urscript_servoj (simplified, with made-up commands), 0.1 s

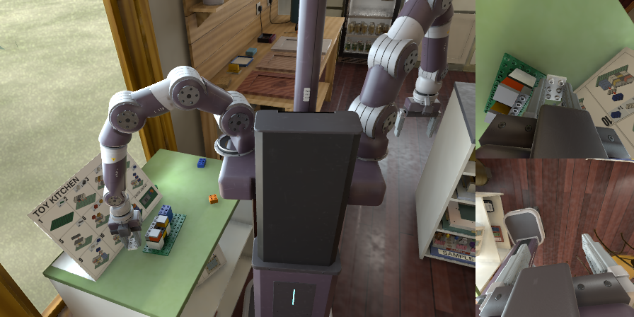R joints 46 13 15 126 0 25 -46, 261 -397 306, 0 0 -100, 0 -100 0, 94. L joints 113 51 41 75 -2 13 85, -90 539 66, -1 0 -100, -28 96 1, 30. Torso joints 819. Base. Camera -762 56 945, 79 13 -60, 12 -99 -5
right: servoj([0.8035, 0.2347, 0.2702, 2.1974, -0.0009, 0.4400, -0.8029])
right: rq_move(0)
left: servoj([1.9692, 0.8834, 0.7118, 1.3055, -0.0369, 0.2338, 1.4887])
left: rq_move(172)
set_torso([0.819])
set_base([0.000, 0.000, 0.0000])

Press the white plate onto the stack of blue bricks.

right: servoj([0.8040, 0.2351, 0.2699, 2.1968, 0.0001, 0.4414, -0.8042])
left: servoj([1.8607, 0.7755, 0.7451, 1.4088, -0.0031, 0.2131, 1.4508])
left: rq_move(199)
set_base([0.000, 0.000, -0.0002])
